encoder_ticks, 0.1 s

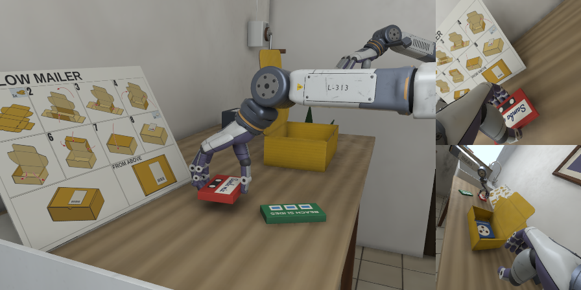R joints 54 69 -44 112 97 -52 -16, 536 -235 973, 19 24 -95, 61 73 31, 40, tips 15 19 124, 21 74 125, 4 74 125, -13 75 122, -28 77 109. L joints 68 52 -69 66 67 -52 16, 700 428 822, -1 0 -100, -100 -3 1, 65, tips 16 -5 125, 21 -85 125, 4 -85 125, -12 -84 122, -28 -90 109. Torso joints 611. Base. Camera 415 1091 1079, 40 -89 -24, -91 -41 0
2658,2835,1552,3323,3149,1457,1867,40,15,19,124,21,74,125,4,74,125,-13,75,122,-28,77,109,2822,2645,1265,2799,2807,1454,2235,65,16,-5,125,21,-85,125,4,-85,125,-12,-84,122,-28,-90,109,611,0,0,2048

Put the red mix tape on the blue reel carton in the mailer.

2658,2836,1553,3325,3149,1457,1867,40,15,18,124,21,74,125,4,74,125,-13,75,122,-28,77,109,2842,2687,1272,2931,2773,1386,2326,50,17,-27,123,21,-73,124,4,-79,125,-12,-82,122,-28,-90,109,611,0,0,2048
